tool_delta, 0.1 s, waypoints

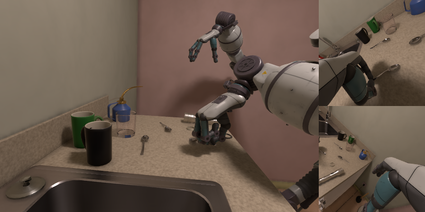R 254 -50 1028, 0 100 0, -97 0 -23, 119, tips 21 -14 152, 30 130 154, 6 130 155. L 169 233 505, 3 100 -6, 94 -1 34, 0, tips 25 -46 133, 27 -67 136, 9 -54 81. Camera 262, 1 22 97, 100 -4 0

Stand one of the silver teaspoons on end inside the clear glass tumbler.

R499500500500500500500t500500500i500500500 L505490480500492501500t500494497i501507496m500500498
